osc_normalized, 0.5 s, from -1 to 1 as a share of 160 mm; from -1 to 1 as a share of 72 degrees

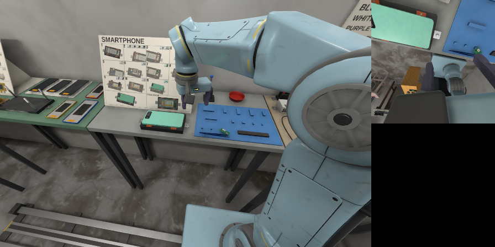R 395 249 126, -4 2 -100, 42 -90 -4, 72. Base. Head 8 46. Camera 20 196 426, 69 10 -72, 14 -99 0

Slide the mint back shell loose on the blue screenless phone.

[-0.006, 0.319, -0.150, 0.035, 0.030, 0.476, -1.00, 0.000, 0.000, 0.000, 0.000, 0.000]
